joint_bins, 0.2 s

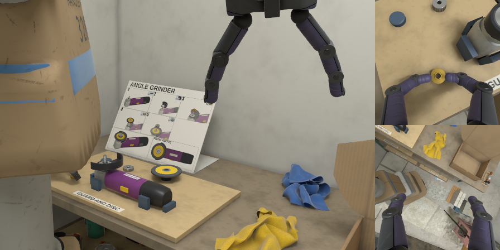R joints 114 42 -74 143 -84 17 -135, 306 -177 1235, 27 24 -93, 87 -48 13, 126, tips 0 -74 146, 0 74 147. L joints -43 38 27 67 -31 2 128, 122 637 808, 49 12 -87, 24 -97 0, 24, tips 0 22 130, 0 -19 130. Torso joints 666. Base. Camera 53 -583 1316, 33 91 -27, 94 -33 4

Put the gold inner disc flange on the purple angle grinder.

128 128 128 128 128 128 128 255 128 128 128 128 128 128 116 128 138 145 124 122 136 18 128 127 128 128 129 128 128 128 128 128
